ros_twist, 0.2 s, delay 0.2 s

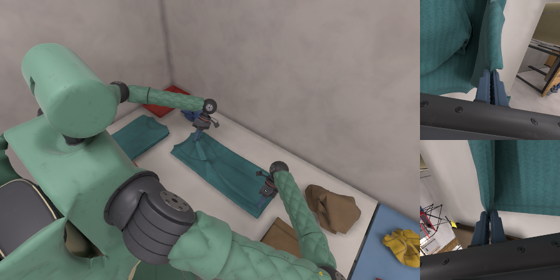R 570 -299 67, -55 0 -83, 83 0 -55, 5. L 635 204 146, -59 0 -81, -81 0 59, 4. Base. Camera -3 -470 1124, 51 45 -73, 66 -75 0

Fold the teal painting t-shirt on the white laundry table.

right_twist: {linear: {x: 0.039, y: 0.000, z: -0.046}, angular: {x: 0.00, y: 0.26, z: 0.00}}
right_gripper: {position: 0.007}
left_twist: {linear: {x: 0.093, y: -0.002, z: -0.149}, angular: {x: 0.01, y: 0.27, z: 0.00}}
left_gripper: {position: 0.005}
cmd_vel: {linear: {x: 0.000, y: 0.000}, angular: {z: 0.00}}
